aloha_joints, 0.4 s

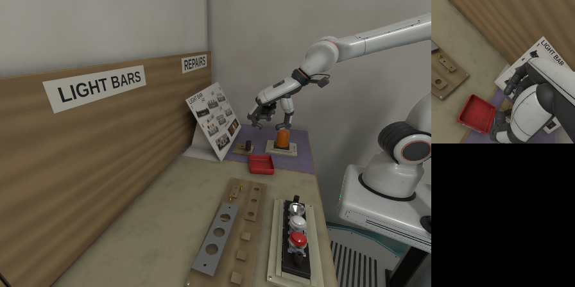R joints -20 -23 129 -13 42 -15, 470 161 174, 4 -8 -100, 91 41 1, 25, tips 23 34 155, 23 99 157, 9 62 105, -14 57 94, -30 55 85. Torso joints 380. Base. Camera 239 851 471, 50 -74 -45, -83 -56 0
[-0.352, -0.393, 2.247, -0.232, 0.734, -0.264, 0.18, 0.023, 0.034, 0.155, 0.023, 0.099, 0.157, 0.009, 0.062, 0.105, -0.014, 0.057, 0.094, -0.030, 0.055, 0.085, 0.380, 0.000, 0.000, 0.000]

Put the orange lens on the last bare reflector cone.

[-0.096, -0.344, 2.227, -0.017, 0.664, -0.706, 0.19, 0.023, 0.033, 0.155, 0.023, 0.099, 0.157, 0.008, 0.061, 0.105, -0.014, 0.057, 0.094, -0.030, 0.055, 0.085, 0.380, 0.000, 0.000, 0.000]
